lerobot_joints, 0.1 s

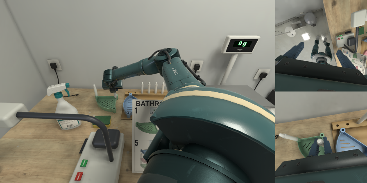R joints 94 63 -120 75 -126 54 86, 560 -580 117, 39 -51 -77, -80 -59 -1, 17. L joints 152 19 -121 79 -34 100 -132, 403 106 516, 0 0 -100, 0 -100 0, 110. Torso joints 502. Base. Head -58 34. Camera 76 -75 568, 43 -70 -57, -85 -52 0
{"right_j1.pos": 94.0, "right_j2.pos": 63.1, "right_j3.pos": -119.6, "right_j4.pos": 74.8, "right_j5.pos": -125.5, "right_j6.pos": 53.9, "right_j7.pos": 86.3, "right_grip.pos": 15, "left_j1.pos": 152.5, "left_j2.pos": 19.2, "left_j3.pos": -121.3, "left_j4.pos": 78.9, "left_j5.pos": -33.7, "left_j6.pos": 99.8, "left_j7.pos": -132.4, "left_grip.pos": 100, "t1.pos": 502.1, "forward.pos": 0.0, "left.pos": 0.0, "turn_left.pos": 0.0, "pan.pos": -58.4, "tilt.pos": 34.4}

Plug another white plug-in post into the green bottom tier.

{"right_j1.pos": 93.1, "right_j2.pos": 62.0, "right_j3.pos": -119.2, "right_j4.pos": 71.4, "right_j5.pos": -124.0, "right_j6.pos": 52.4, "right_j7.pos": 84.3, "right_grip.pos": 0, "left_j1.pos": 152.4, "left_j2.pos": 19.2, "left_j3.pos": -121.3, "left_j4.pos": 78.8, "left_j5.pos": -33.7, "left_j6.pos": 99.8, "left_j7.pos": -132.4, "left_grip.pos": 100, "t1.pos": 502.1, "forward.pos": 0.0, "left.pos": 0.0, "turn_left.pos": 0.0, "pan.pos": -58.3, "tilt.pos": 34.4}
